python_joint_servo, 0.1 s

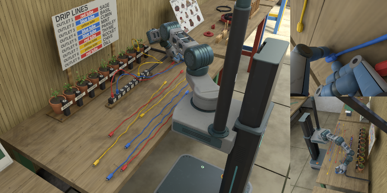R joints 46 -18 73 56 61 42 -72, 450 -534 3, -43 -50 -75, 90 -17 -40, 13, tips 0 -38 159, -17 0 122, 0 -6 144, 23 0 94. Torso joints 551. Base. Camera -276 1057 916, 45 -68 -58, -84 -54 -1
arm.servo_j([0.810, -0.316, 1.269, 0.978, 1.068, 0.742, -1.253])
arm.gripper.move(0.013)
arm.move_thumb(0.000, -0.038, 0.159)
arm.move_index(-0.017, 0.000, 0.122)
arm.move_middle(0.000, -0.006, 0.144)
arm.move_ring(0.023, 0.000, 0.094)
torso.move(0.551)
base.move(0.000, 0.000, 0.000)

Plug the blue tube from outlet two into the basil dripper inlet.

arm.servo_j([0.809, -0.315, 1.271, 0.976, 1.068, 0.741, -1.254])
arm.gripper.move(0.000)
arm.move_thumb(0.000, -0.027, 0.160)
arm.move_index(-0.024, 0.000, 0.113)
arm.move_middle(0.000, -0.011, 0.140)
arm.move_ring(0.024, 0.000, 0.098)
